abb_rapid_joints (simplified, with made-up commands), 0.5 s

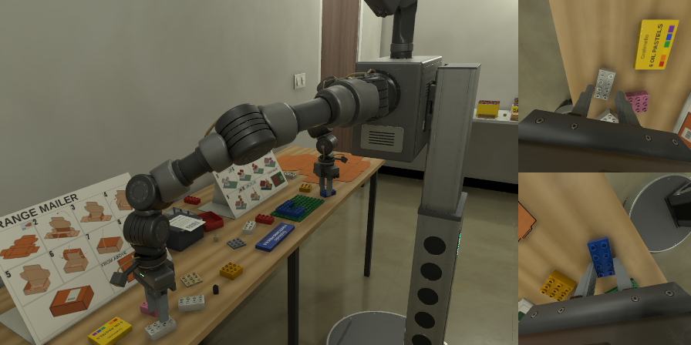R joints 82 24 -125 121 -60 -26 -62, 355 -195 20, 0 0 -100, -90 43 -1, 30. L joints 84 72 -126 52 -53 22 -27, 373 755 58, 0 0 -100, 96 -27 0, 40. Torso joints 763. Base. Camera -220 1250 633, 50 -80 -32, -85 -52 -3
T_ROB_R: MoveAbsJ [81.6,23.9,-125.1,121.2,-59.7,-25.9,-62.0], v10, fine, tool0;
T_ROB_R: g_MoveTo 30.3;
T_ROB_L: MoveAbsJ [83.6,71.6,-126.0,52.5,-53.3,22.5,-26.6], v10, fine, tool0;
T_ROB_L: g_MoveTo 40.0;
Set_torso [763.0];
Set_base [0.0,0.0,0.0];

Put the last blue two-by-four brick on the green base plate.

T_ROB_R: MoveAbsJ [86.6,23.1,-122.8,126.3,-63.4,-22.3,-50.7], v80, fine, tool0;
T_ROB_R: g_MoveTo 0.0;
T_ROB_L: MoveAbsJ [83.6,71.5,-126.1,52.3,-53.2,22.6,-26.6], v10, fine, tool0;
Set_base [0.2,0.0,0.0];
